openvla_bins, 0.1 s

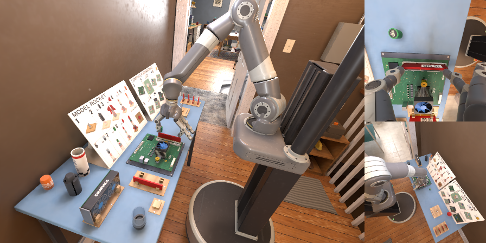R -68 55 964, -8 83 55, 96 21 -17, 97, tips 0 -65 177, 30 121 160, 0 55 178, -30 123 158. Base. Camera 672, 11 -83 -55

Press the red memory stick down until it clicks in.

128 130 129 128 128 128 163 128 129 128 128 128 128 128 128 128 128 128 127 128 128 128
